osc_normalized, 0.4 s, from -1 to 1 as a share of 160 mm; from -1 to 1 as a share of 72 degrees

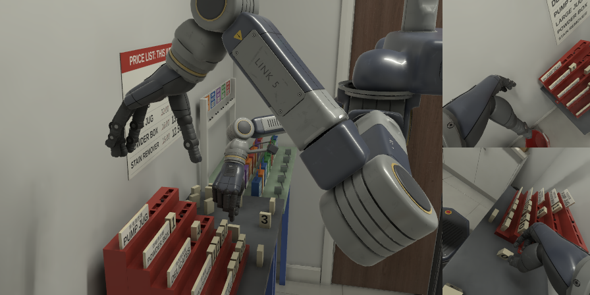R 437 -60 81, -1 0 -100, -9 100 0, 10, tips 15 29 124, 15 65 126, 6 43 74, -10 40 66, -21 39 60. L 373 418 411, 0 0 -100, -100 0 0, 96, tips 15 12 123, 21 -106 124, 4 -106 125, -13 -107 122, -28 -104 102. Base. Camera 44 961 610, 37 -88 -30, -92 -39 0

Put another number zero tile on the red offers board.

[0.001, 0.009, -0.110, 0.000, 0.000, 0.000, 0.77, 0.000, 0.000, 0.000, 0.000, 0.000, 0.000, 0.000, 0.000, 0.000, 0.000, 0.000, 0.000, 0.000, 0.000, 0.000, 0.000, 0.000, 0.000, 0.000, 0.000, 0.000, -1.00, 0.000, 0.000, 0.000, 0.000, 0.000, 0.000, 0.000, 0.000, 0.000, 0.000, 0.000, 0.000, 0.000, 0.000, 0.000, 0.000, 0.000, 0.000]
